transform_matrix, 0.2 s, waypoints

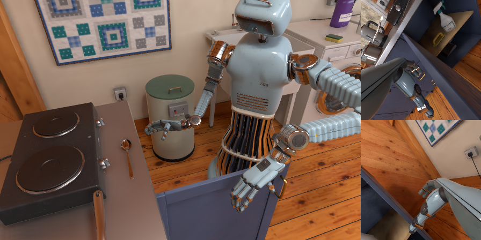R 274 -473 597, 96 -9 -26, -9 -100 0, 99, tips 16 31 129, 25 147 127, 6 147 127, -12 147 123, -27 150 106. L 594 140 785, 2 31 -95, -68 70 22, 108, tips 16 -23 126, 25 -155 127, 6 -155 127, -11 -156 122, -28 -156 103. Camera 1170 177 1512, -70 -38 -60, -46 89 -3
right matrix: 0.258 -0.089 0.962 0.274 -0.022 -0.996 -0.086 -0.473 0.966 0.001 -0.259 0.597; gripper: 0.099; thumb: 0.016 0.031 0.129; index: 0.025 0.147 0.127; middle: 0.006 0.147 0.127; ring: -0.012 0.147 0.123; little: -0.027 0.150 0.106
left matrix: -0.735 -0.678 0.019 0.594 -0.639 0.702 0.314 0.140 -0.226 0.218 -0.949 0.785; gripper: 0.108; thumb: 0.016 -0.023 0.126; index: 0.025 -0.155 0.127; middle: 0.006 -0.155 0.127; ring: -0.011 -0.156 0.122; little: -0.028 -0.156 0.103

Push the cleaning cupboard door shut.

right matrix: 0.258 -0.089 0.962 0.275 -0.022 -0.996 -0.086 -0.473 0.966 0.001 -0.258 0.595; gripper: 0.100; thumb: 0.016 0.031 0.128; index: 0.024 0.147 0.127; little: -0.028 0.149 0.106
